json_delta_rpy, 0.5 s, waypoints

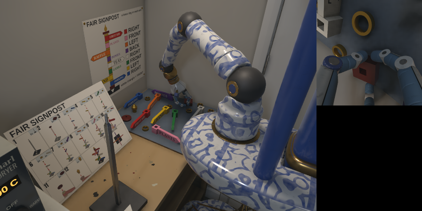R 398 -340 27, -42 -20 -88, 91 -12 -41, 46, tips 0 -12 147, 10 6 146, -60 35 147. Base. Camera -40 668 715, 44 -71 -54, -85 -53 1

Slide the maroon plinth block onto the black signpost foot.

{"arm": {"position": {"x": 0.0, "y": 0.1, "z": 0.2}, "grip": 0.15, "thumb": {"thumb_x": 0.0, "thumb_y": -0.5, "thumb_z": 0.3}, "index": {"index_x": 0.8, "index_y": 0.6, "index_z": 0.5}, "middle": {"middle_x": 20.8, "middle_y": -12.7, "middle_z": -0.7}}, "base": {"forward": 0.1, "left": 0.0, "turn_left": 0.0}}
